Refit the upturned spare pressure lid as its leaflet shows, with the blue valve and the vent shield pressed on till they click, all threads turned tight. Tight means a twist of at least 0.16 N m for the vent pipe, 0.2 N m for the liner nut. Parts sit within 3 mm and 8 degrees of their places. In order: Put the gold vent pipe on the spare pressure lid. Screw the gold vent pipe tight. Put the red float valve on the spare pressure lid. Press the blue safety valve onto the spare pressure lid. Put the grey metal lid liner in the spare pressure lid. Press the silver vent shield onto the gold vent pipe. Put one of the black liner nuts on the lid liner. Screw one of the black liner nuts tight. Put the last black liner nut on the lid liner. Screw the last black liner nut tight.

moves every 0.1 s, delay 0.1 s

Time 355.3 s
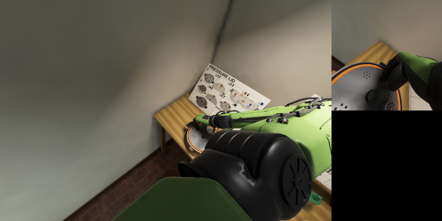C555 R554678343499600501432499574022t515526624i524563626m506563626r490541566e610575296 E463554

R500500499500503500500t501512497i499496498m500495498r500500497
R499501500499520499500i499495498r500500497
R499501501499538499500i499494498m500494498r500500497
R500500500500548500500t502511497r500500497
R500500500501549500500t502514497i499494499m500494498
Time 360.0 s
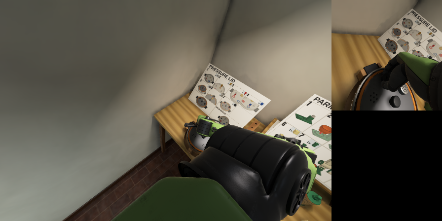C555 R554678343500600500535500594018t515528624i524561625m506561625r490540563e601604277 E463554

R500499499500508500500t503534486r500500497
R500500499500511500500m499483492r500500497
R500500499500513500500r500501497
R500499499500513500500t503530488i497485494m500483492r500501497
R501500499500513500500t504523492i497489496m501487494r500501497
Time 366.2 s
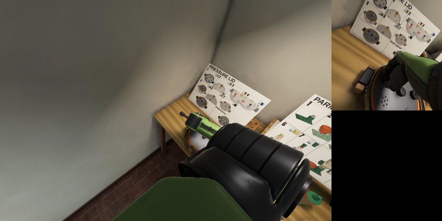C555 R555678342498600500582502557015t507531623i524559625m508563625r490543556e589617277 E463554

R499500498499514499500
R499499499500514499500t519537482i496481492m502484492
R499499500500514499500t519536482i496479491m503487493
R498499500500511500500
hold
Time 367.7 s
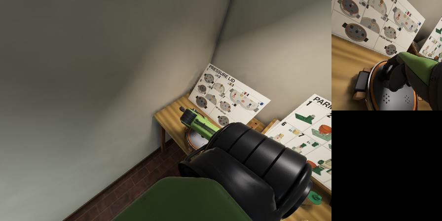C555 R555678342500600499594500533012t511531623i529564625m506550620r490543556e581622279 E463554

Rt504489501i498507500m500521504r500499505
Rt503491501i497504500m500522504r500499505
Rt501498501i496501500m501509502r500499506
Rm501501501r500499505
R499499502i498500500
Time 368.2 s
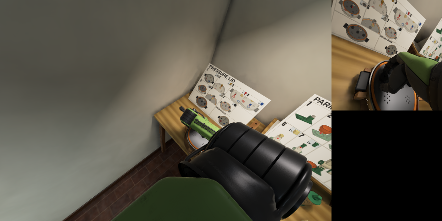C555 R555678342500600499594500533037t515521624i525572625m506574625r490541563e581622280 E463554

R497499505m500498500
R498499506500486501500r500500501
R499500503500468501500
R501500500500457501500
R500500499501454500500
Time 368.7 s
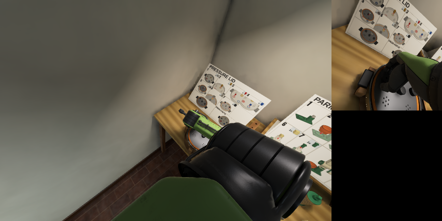C555 R554678344499600499580501559035t515522624i524572625m507571625r490541566e586619279 E463554

R499500499501466500500
R498500499
R498500500500497500500
hold
Rt500501500i500498500m500499500
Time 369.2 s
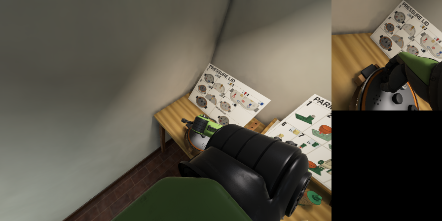C555 R554678344500600500552500585035t515522624i524572625m507571625r490541566e597610277 E463554

Rt500505500i500495500m500496500
Ri500495500m500496500
Rt500504500i500494500m500496500
Rt500504500i500494500m500496500
Rt500504500i500494500m500496500
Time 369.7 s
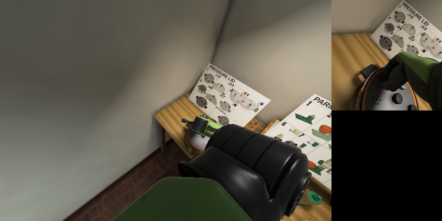C555 R554678344500600500552500585024t515526624i524565626m506566625r490541566e597610277 E463554

Rt500499500i500494500m500496500
Ri499499499m500495500
Rt501511498i498493498m500497499
Rt502526492i497487495m499491495r500500497
Rt504535486i497482493m499486493
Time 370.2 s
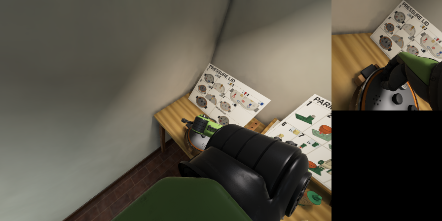C555 R554678344500600500552500585020t515527625i524562626m506562625r490541566e597610277 E463554

R500500500500504500500t503527490i498485495m499489495r500500497
R500500500500509500500r500500497
R500500500500512501500i497485494
R500500500500513500500t505530488i496483493m500487494r500500497
R500500500499514500500t507534485i496481492m500485493r500501497
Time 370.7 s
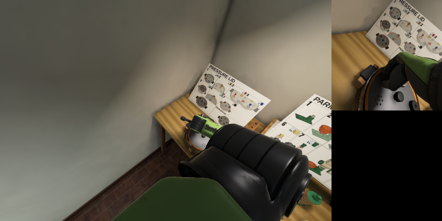C555 R554678344499600500563501578017t512529624i524561625m506562624r490541561e595612277 E463554

R500500500499514500500t508536484i497481492
R501500500500513500500m499484492r500501498
R501500499500513500500t511536483r500501498
R500500499500514500500
R500500500500514500500
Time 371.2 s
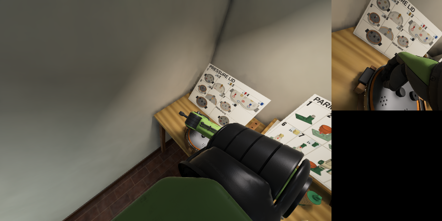C555 R554678344499600499580502561016t509530624i526559625m507562625r490542557e589617278 E463554

R500500500500514500500t514535484r500501499
R501500499500514499500t516535484m498482492
R501500499500514499500t518536484
R500500499500514499500
R500500500500510500500t519536483i494483493m501484492
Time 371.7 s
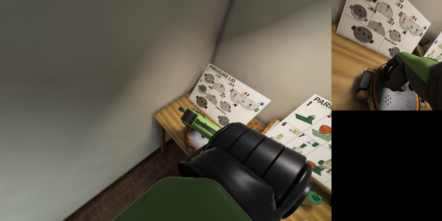C555 R554678344499600500592501539014t508530623i527558625m504561624r490543556e583621280 E463554

hold
R501500499500501500500
Rt512535483i495481491
hold
R501500500500503500500
R501500500500507499500
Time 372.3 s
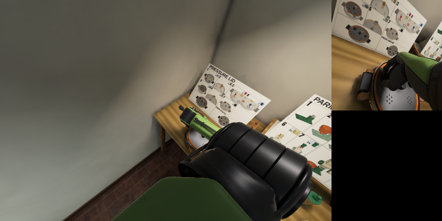C555 R554678344499600500594501534014t515531624i527558625m504562625r490543556e581622281 E463554

R501500500500510499500
R501500500500510499500
R501500500501510499500t513535483i492481491
R501500500501510499500
R501500499500507499500
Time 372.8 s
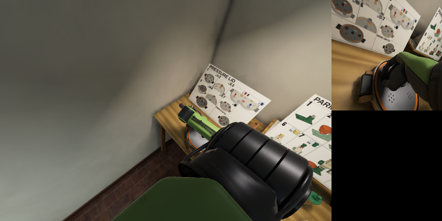C555 R554678344500600500598499520014t512531624i527557625m504562625r490543556e577624282 E463554

Ri495481491m501482491
R501500499500502500500
hold
Rt515532487i497483493m501483492
Rt507515496i498492497m501492497
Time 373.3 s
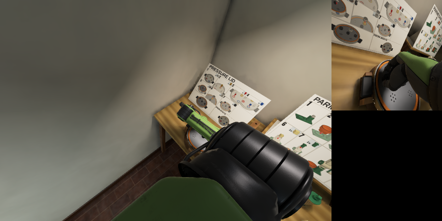C555 R554678344501600500599499514015t512531624i524558625m503563625r490543556e576624283 E463554

Rt500499500i500501500m501500500
Rt500499500i499502500m500502500
Rt501498500i499503500m500503500
Rt501497500i499504500m499504500
R500500499500500500500t502491500i500511500m500509500r500499503
Rt503490500i500514500m502508500r500499505
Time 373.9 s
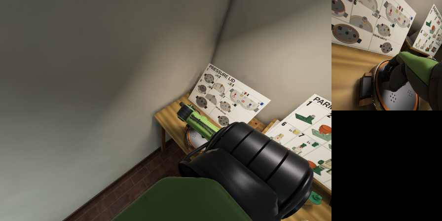C555 R554678344501600500599498513025t511526624i524564625m503568625r490543556e575624283 E463554

Rt503494500i500510500m503505500r500499505
Rt502499500i500503500r500499505
Rr500499505
Rr500498504
hold
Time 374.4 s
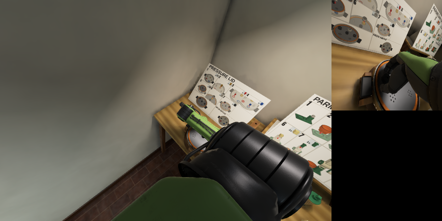C555 R554678344501600500599499513040t515519624i524574625m506574625r490541564e575624283 E463554

hold
R500494500501496500500
R500488500501492500500
R500481500502489499500
R500476499503487499500
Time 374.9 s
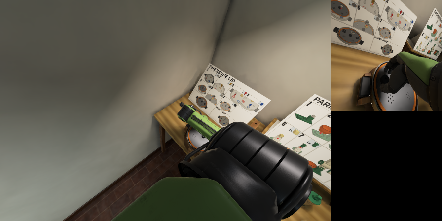C555 R554675344502600502598498521040t515519624i524574625m506574625r490540566e578623283 E463554

R500472498507488500500
R500470496511490501500
R498468494511489502500
R497468493509487501500
R495471494505486499500
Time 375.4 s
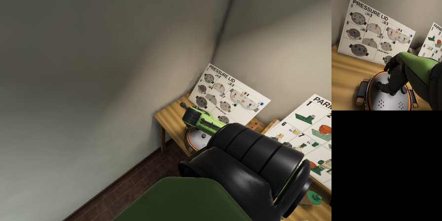C555 R554659343499599517591494541040t515519624i524574625m506574625r490540566e591614282 E463554

R494475495502485497500
R494477495500484496500
R494480494500485495500
R496488496500491497500
hold
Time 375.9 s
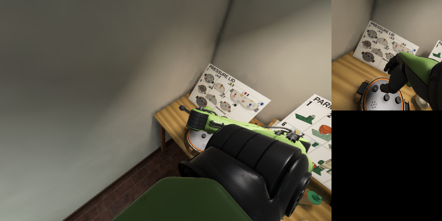C555 R551647340499598520576487563040t515519624i524574625m506574625r490540566e600602285 E463554

hold
hold
R500500500
hold
hold
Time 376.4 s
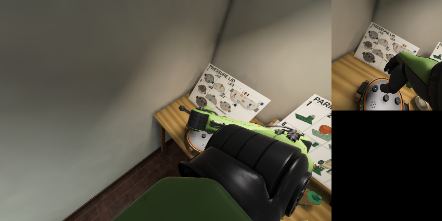C555 R551646340499598520576487564040t515519624i524574625m506574625r490540566e601601286 E463554

hold
hold
hold
hold
hold
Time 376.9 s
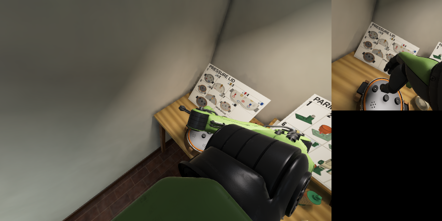C555 R551646340499598520576487564040t515519624i524574625m506574625r490540566e601601286 E463554

done
